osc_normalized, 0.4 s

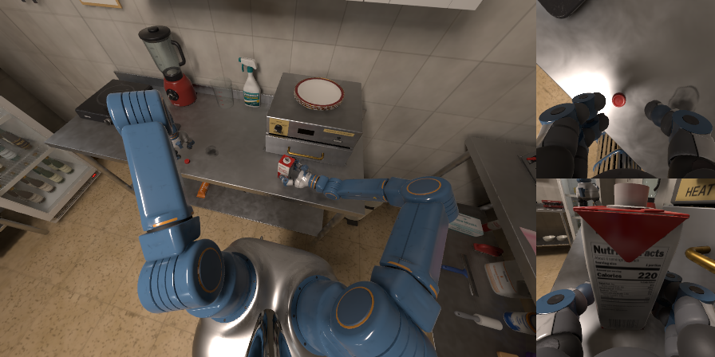R 513 43 43, 30 93 -20, 95 -31 0, 50, tips 0 -38 116, 15 34 117, -15 35 117. L 490 548 79, 13 11 -99, 82 -57 5, 43, tips 0 34 116, 15 -32 118, -15 -32 117. Camera 47 17 731, 51 13 -85, 25 -97 0

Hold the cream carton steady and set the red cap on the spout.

[0.000, 0.000, 0.000, 0.000, 0.000, 0.000, 0.39, 0.000, 0.000, 0.000, 0.000, 0.000, 0.000, 0.000, 0.000, 0.000, -0.032, -0.024, -0.197, -0.151, 0.181, 0.004, 0.24, 0.000, 0.000, 0.000, 0.000, 0.000, 0.000, 0.000, 0.000, 0.000]
